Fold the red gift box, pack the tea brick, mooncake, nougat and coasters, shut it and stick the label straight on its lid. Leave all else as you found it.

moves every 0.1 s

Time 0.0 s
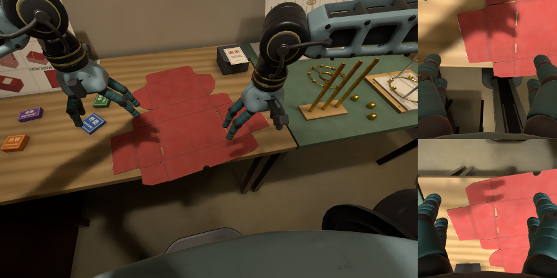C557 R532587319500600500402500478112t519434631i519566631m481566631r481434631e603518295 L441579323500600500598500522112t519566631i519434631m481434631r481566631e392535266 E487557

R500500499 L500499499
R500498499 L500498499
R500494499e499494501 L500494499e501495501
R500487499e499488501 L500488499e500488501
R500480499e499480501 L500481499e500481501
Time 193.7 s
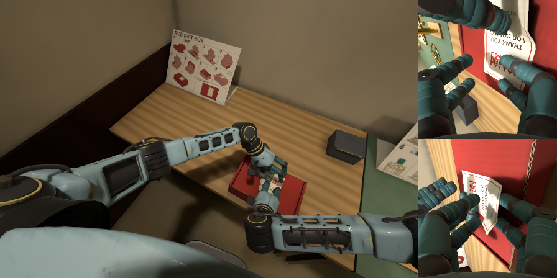C555 R554650301539567563464574444021t519483631i519520631m481517631r481483631e602584256 L565650318561569462441572536033t519524631i519474631m481475631r481523631e466595303 E520554

R495499492498500501500 Lt500511501r500513502
R494499490i500498500 Lt500512501r500514502
R492498487498500501500
R491498485498500501500i500499500 Lr500515502
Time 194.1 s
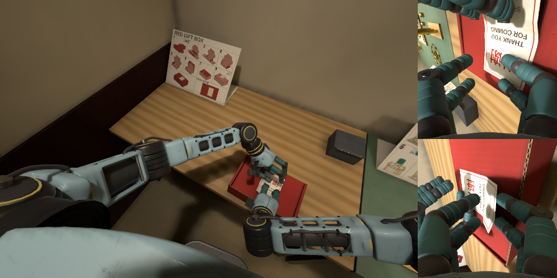C555 R553650299538568563464573442019t519483631i519518632m481517631r481483631e602584256 L565649317561569462441572536034t519525631i519474631m481475631r481523631e466595303 E520554

R491498484497500501500i500499499 Lt499512502
R491499486497500501500i500499500 Lr500515502
R493500490 Lr500515502
Ri500499500
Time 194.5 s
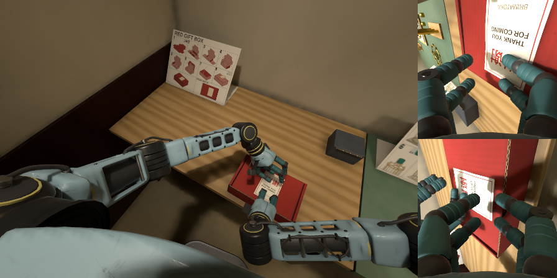C555 R550650294537570561463571440018t519483631i519517631m481517631r481483631e601586256 L566649318561569462441572536035t519525631i519474631m481475631r481524631e466595304 E520554

Lr500516501
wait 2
Lt498511501
hold
Lt498511502r500516502
R499500501 Lt499511502r500517502
hold
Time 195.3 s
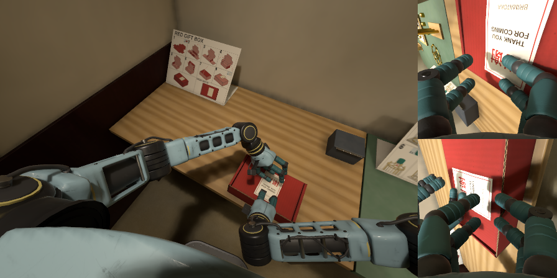C555 R550650294537570561463571440017t519483631i519517631m481517631r481483631e601586256 L566649318561569462441572536035t518526631i519474631m481475631r481525631e466595304 E520554

hold
hold
R502495504499500501500
R505490508498500502500
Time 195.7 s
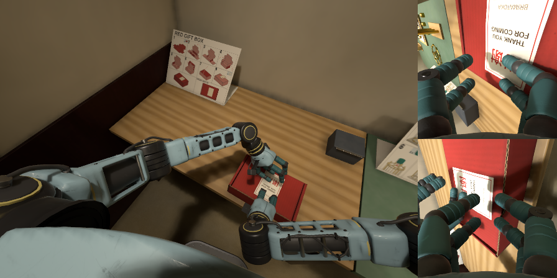C555 R550649295537571560463570440017t519484631i519517631m481517631r481483631e601586256 L566649318561569462441572537035t518526631i519474631m481475631r481525631e466595304 E520554

R508488513498500502500 Lt500510501
R510488516498500502500
R511493518 Lr500517501
R512498520
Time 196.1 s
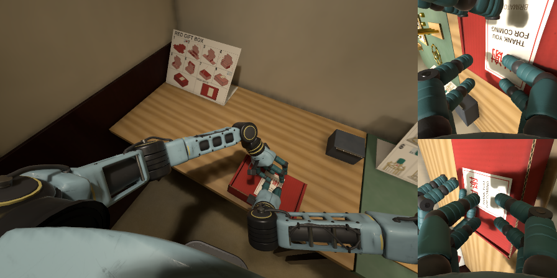C555 R553646300535573559461568438017t519484631i519517631m481517631r481483631e605582256 L566649318561569462441572537035t518526631i519474631m481475631r481525631e466595304 E520554

R511503519
R510507516 Lr500518502
R507510511 Lt500510502
R504512506
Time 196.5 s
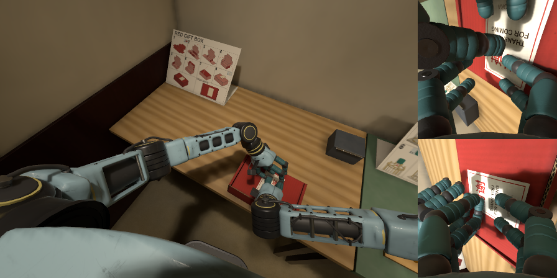C555 R556648305535573558461568438017t519483631i519517631m481517631r481483631e606580256 L566649318561569462441572537035t518526631i519474631m481475631r481525631e466595304 E520554

R501513502
R500512500
R498509498 Lt501510501r500518502
R497506496
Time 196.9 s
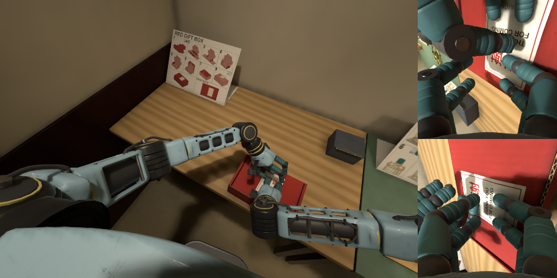C555 R556651305535573559461569438014t519484631i519514630m481514630r481483631e605582256 L566649318561569462441572537035t518526631i519474631m481475631r481525631e466595304 E520554

R496504495
R496503494i500504502m500504501
R497503495i500506502m500506501 Lt500509501
Ri500507502m500507502 Lr500519501
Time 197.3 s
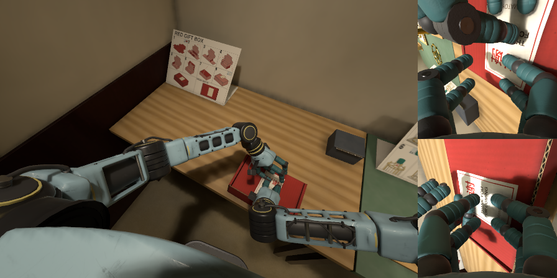C555 R555652304535573559461569438012t519483631i519512630m481512630r481483631e604583256 L566649318561569462441572537035t519526631i519474631m481475631r481525631e466595304 E520554

Ri500509502m500508502
Ri500510503
Ri500511503m500509503
Ri500511503m500510503
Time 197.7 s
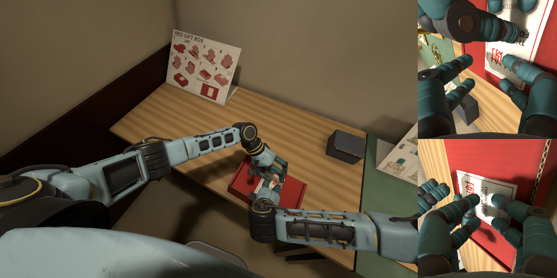C555 R555652303535573559461569438013t519484631i519513630m481513630r481483631e604583256 L566649318561569462441572537035t519526631i519474631m481475631r481525631e466595304 E520554

R500501499t500495500i500517503m500516503r500496500 L498505500
R501493499499501500500t500488500i500526502m500525502r500489500 L497498500
R503485498499502501500i500529501m500527501 L495489501
R512481495498507503500i500527500m500526500 L484479504
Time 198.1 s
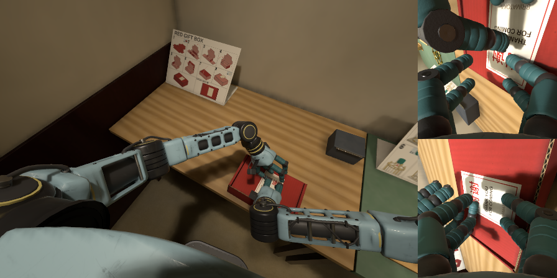C555 R556649303536573558460568438040t519473631i519529631m481530631r481474631e605582255 L565647318561570462441572537042t519533632i519474631m481475631r481533632e465595303 E520554

R522481491498512506500i500521499m500520499e519486487 L472472507t500503500i500501500m500501500r500509501
R530484489498517509500i500513499m500509499e523485481 L460468509500500500500t500488497i500513497m500512497r500481497
R534487487498520510500i500495500m500493500 L453468510t500477494i500525491m500525491r500462490
R536490487498521511500i500487501m500487501 L449469511t500496499i500498500m500498500r500501498
